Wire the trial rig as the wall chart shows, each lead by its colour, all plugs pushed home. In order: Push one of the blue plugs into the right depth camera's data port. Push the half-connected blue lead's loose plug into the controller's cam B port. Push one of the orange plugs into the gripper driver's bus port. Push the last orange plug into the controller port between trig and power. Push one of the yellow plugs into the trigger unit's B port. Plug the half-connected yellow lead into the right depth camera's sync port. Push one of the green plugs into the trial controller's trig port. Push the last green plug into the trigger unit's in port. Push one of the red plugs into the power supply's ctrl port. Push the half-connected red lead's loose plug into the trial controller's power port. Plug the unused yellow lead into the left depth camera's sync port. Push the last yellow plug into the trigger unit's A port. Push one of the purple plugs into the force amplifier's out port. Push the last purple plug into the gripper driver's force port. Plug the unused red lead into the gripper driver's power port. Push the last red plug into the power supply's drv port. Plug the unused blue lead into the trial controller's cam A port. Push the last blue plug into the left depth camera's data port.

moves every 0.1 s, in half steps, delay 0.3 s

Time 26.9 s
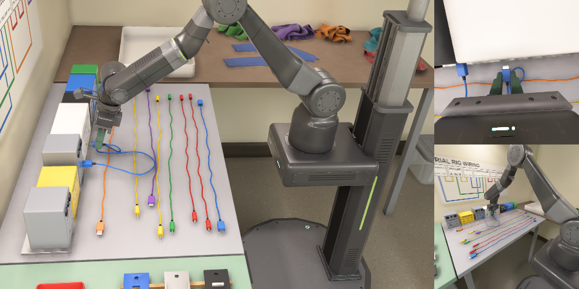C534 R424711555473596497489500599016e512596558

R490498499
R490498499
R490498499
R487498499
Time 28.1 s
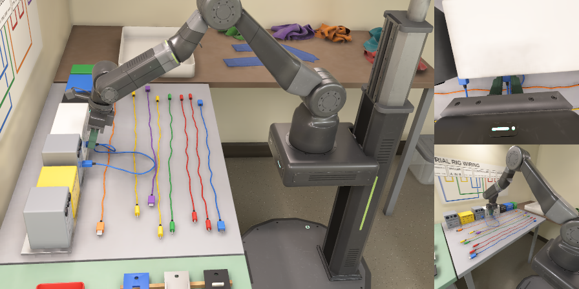C534 R420711555474597497488500599016e509599558

R501498501500500500500
hold
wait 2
R501498501500500500510
hold
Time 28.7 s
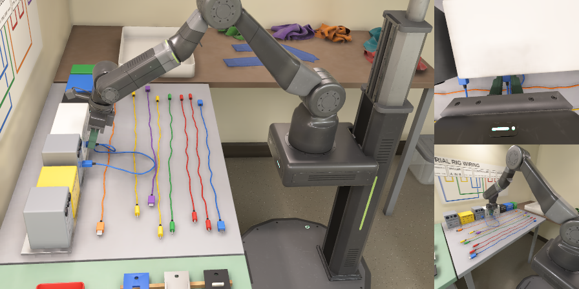C534 R420711555474597497488500599016e509599558

hold
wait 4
R500484500500500503500
R502468504500502503504
R515454528501508501500
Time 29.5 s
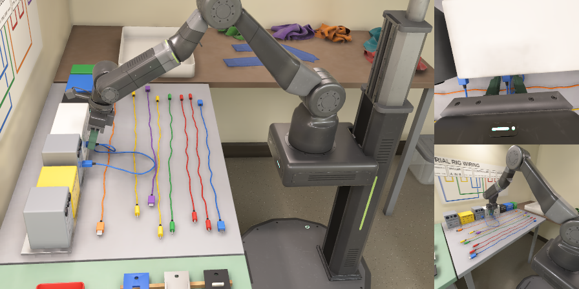C534 R420711555474597497488500599026e509599558

R529452557500518500500
R529464587500534500500
R521482607500548500500
R513492610500554500500
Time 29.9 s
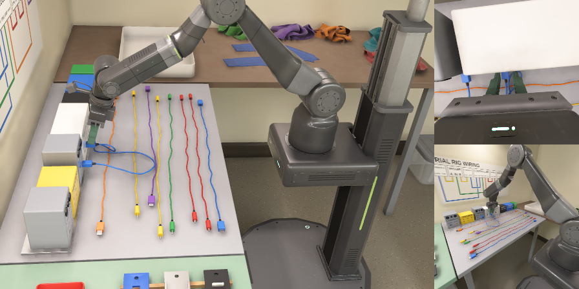C534 R421704559473596499493499600030e514593561

R508494606500556500500
R507498602500556500500
R505500597501556499500
R502500595501556499500
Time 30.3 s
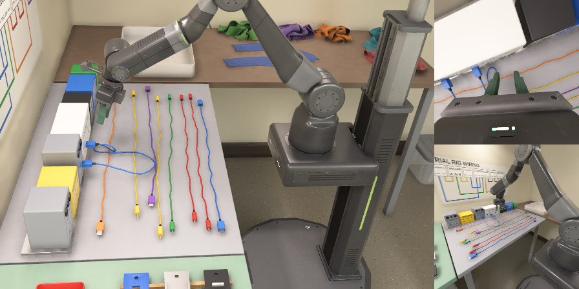C534 R425700581474596507527500596030e515590570

R502500592500556500500
R501502593500556500500
R499504595500556500500
R498508596500556500500
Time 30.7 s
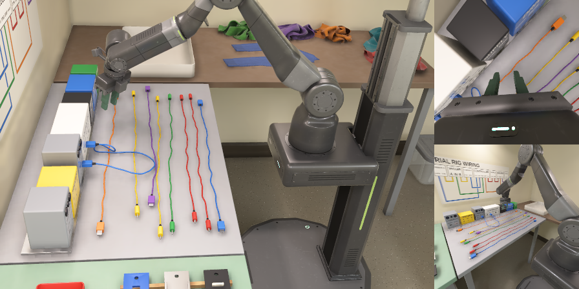C534 R425700602480597517564500577030e512593578

R498510599501556501500
R494518604503554500500
R492524602501548499500
R490530587500534500500
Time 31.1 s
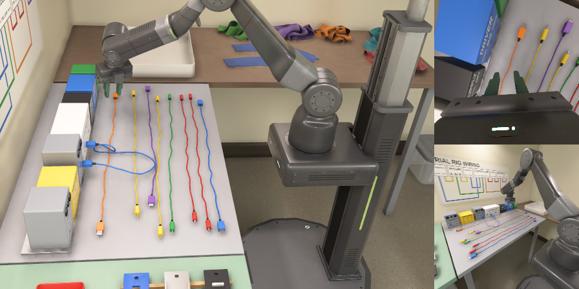C534 R425702622489597523590500543030e507599587

R490530567501520501500
R494520536501510501500
R499506510
hold
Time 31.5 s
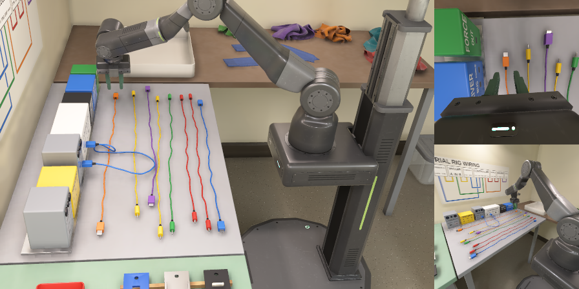C534 R423708643497597526599499514030e500611597

hold
hold
hold
hold
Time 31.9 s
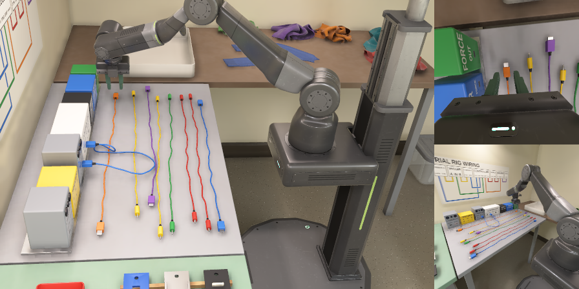C534 R422710646497597526599500511030e500612598

R501498496
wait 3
R503512500
R503528503
R503536503
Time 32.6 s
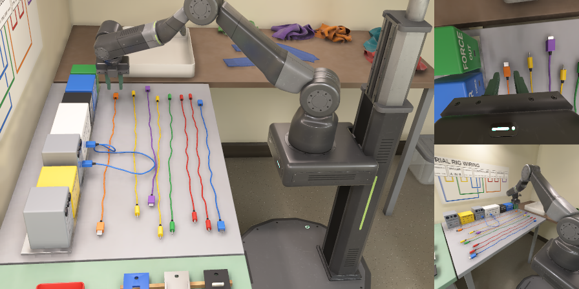C534 R422710645497596526599500511030e500612598

R503534500
R503526497
R501518499500500500469
R501508499
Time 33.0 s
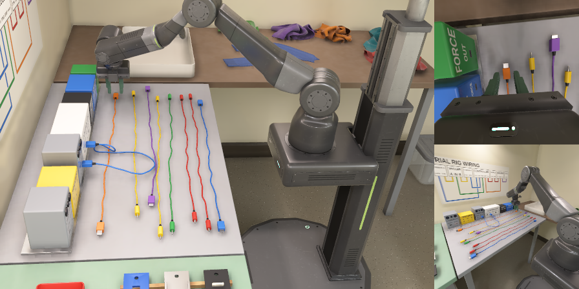C534 R422716646497597526599500511030e498615598

hold
hold
hold
hold
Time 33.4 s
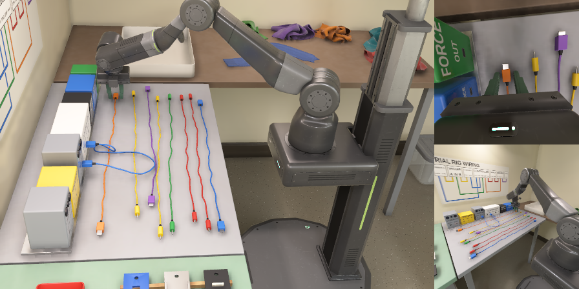C534 R422720646497597526599500511017e497617598

R503480497500488500500
R504462496500474500500
R503460494499458501500
R501472493500448500500
R501480493500444500500
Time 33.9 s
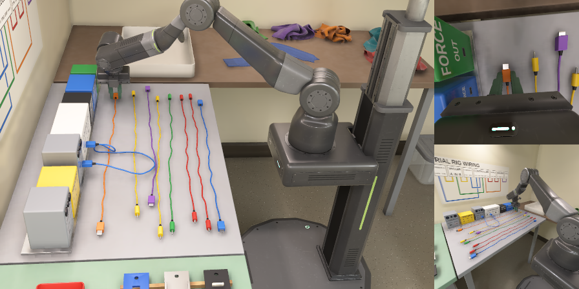C534 R422717645496597526598499517016e499613598

R501480490500444500500
R501482490500444500500
R502482489501444501500
R502484486500444500500
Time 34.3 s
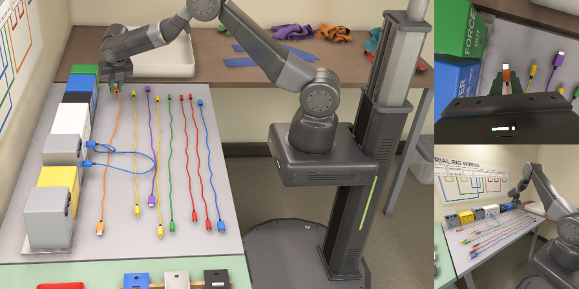C534 R422712644487597522585500553016e503607598

R502484483500442500500
R504488481500442500500
R505490480499444501500
R503490479499444501500
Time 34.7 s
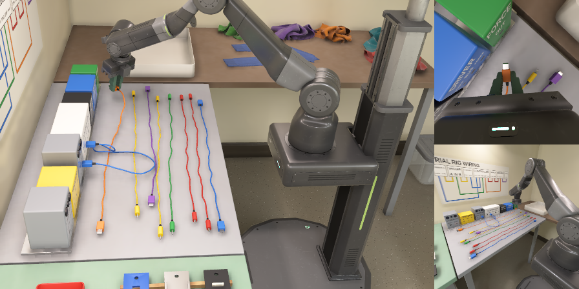C534 R422708642478597515556500583016e506603599

R503494476500444500500
R502502472500446500500
R496508469500452500500
R482518475500470500500
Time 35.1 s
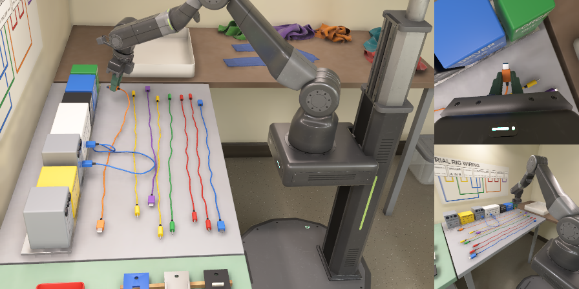C534 R423707637474596504517500599016e508600600

R471524481
R478516491
hold
R501496499
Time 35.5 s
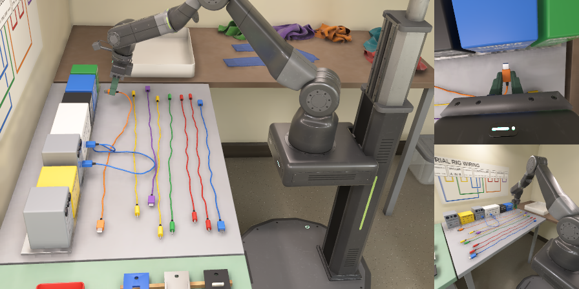C534 R420710632474596497489500599016e505604599

hold
hold
R497498497
R493496499
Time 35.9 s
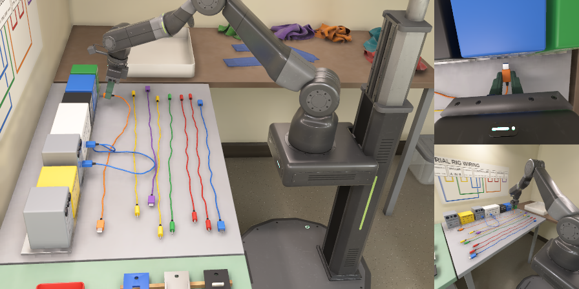C534 R418711631473596497489500599016e505605599

R491496497
R490496496
R490498496
R490498499
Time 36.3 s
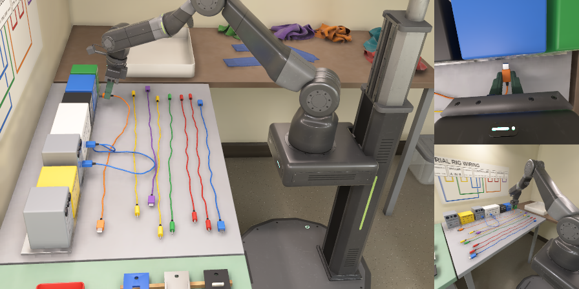C534 R417711631474596497489500599016e504606599

R490498499
R491498497
R490498496
R487496496
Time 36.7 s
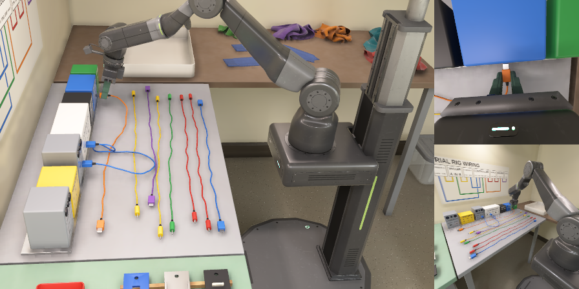C534 R414711631474596497489500599016e503608599

R486496498
R486496498
R483496498
R483498498
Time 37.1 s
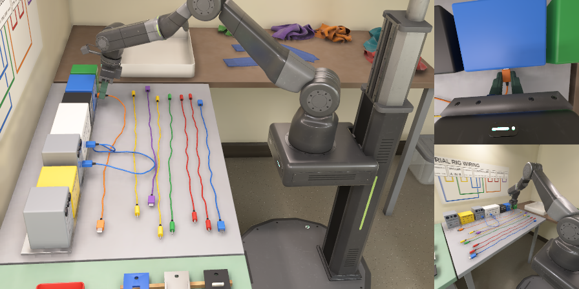C534 R412711631474597497489500599016e501610599

R491496497
R499496499
R501496499
R501496499500500503500
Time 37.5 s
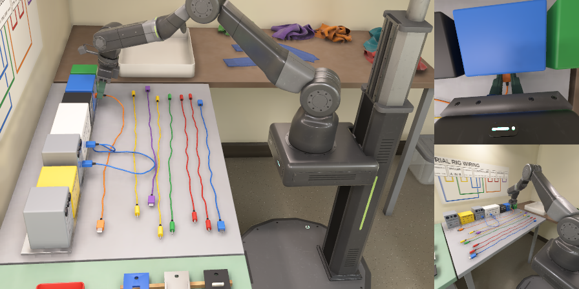C534 R411711631475597497489500599016e501611599

hold
hold
R501496499501500501510
hold
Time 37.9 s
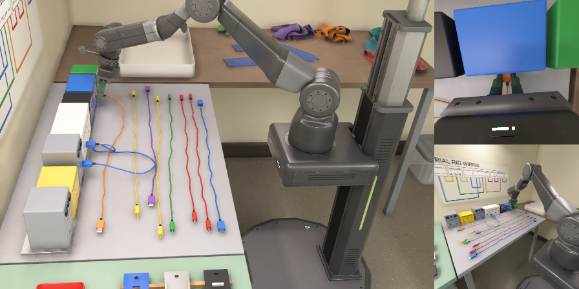C534 R411711631474597497489500599016e501610599

hold
R501496499499500501500
R501498499
hold
hold
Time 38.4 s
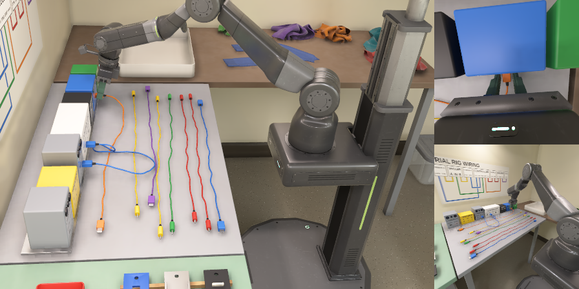C534 R411711631474596497489500599026e501610599

hold
R503484500
R505468494500498500503
R519456471500494500500
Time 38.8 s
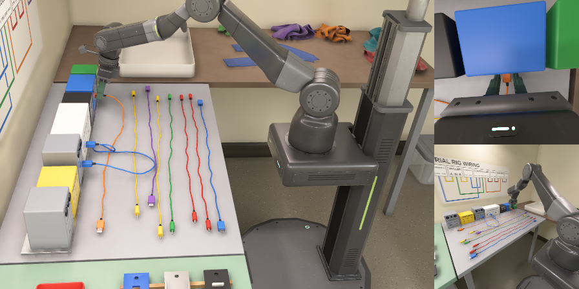C534 R411711631473596497489500599026e501610599

R533454441500490500500
R541464412501482501500
R539480394500474500500
R534490384500470500500
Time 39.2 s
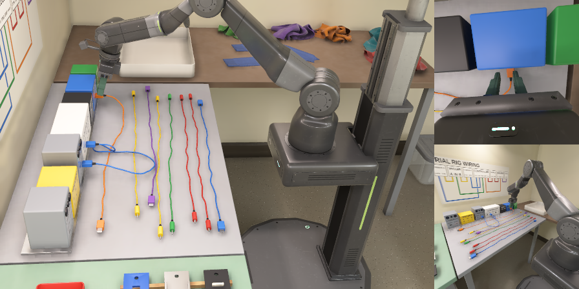C534 R414703625473596496485500599029e506603595

R532494383500468500500
R531494381500464500500
R527496383500462497500
R525498382500460497500
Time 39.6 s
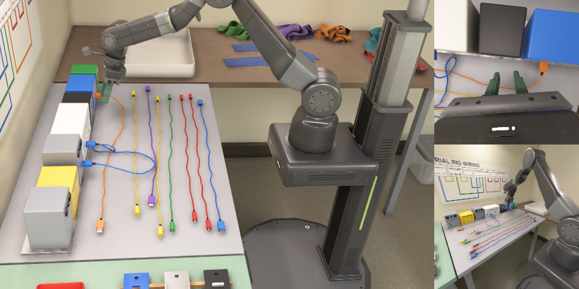C534 R422701601474596491464499593029e512594584

R525498382499460499500
R525496382500458500500
R522498382500456500500
R522500382499456499500
